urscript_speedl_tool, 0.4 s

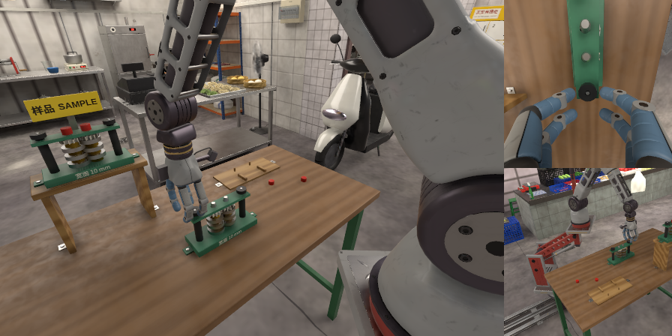R -164 383 485, -1 100 0, 63 1 -78, 35, tips 18 -26 146, 18 25 146, -18 25 147, -18 -25 147. Base. Camera 516, -1 49 87, 100 2 0

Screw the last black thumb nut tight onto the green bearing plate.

speedl(in_tool([-0.001, 0.001, 0.004, 0.00, 0.00, -0.10]), a=5)
rq_move(187)
set_thumb([0.000, 0.004, 0.000])
set_index([0.000, -0.004, 0.000])
set_middle([0.000, -0.003, 0.000])
set_ring([0.000, 0.003, 0.000])
set_base([0.000, 0.000, 0.000])
